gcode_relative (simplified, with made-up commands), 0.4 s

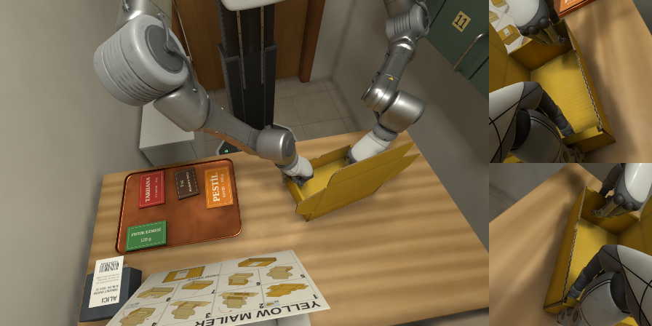R 493 -71 46, -5 -24 -97, 22 94 -25, 0, tips 17 40 134, 18 60 132, 7 50 66, -11 47 60. L 510 161 44, -6 22 -97, -28 93 23, 0, tips 16 -38 134, 18 -58 132, 7 -49 66, -11 -46 60. Base. Camera 807 -281 751, -52 11 -85, 32 94 -7

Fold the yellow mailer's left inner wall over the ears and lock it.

T1 G91 G1 X-0.3 Y-0.9 Z0.2
T2 G91 G1 X-1.8 Y-0.5 Z0.3 A-0.1 B0.3 C0.4 S0.0
T2 M100 (thumb) 0.1 0.7 -1.0
